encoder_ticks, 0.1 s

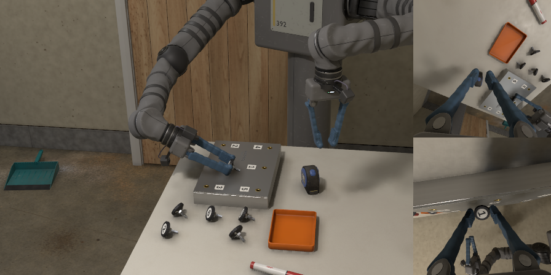R joints 59 13 -62 48 -95 102 -126, 557 40 864, -40 79 -47, -89 -45 0, 38. L joints 105 55 -105 97 -115 105 -127, 541 329 1006, 0 0 -100, 70 -71 0, 18. Camera 1888 979 1776, -71 -54 -45, -58 81 -5
2715,2192,1344,2590,965,3208,609,38,3247,2671,852,3154,743,3238,601,18

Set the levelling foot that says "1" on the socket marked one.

2718,2197,1346,2605,966,3208,621,28,3247,2671,852,3154,743,3238,601,18
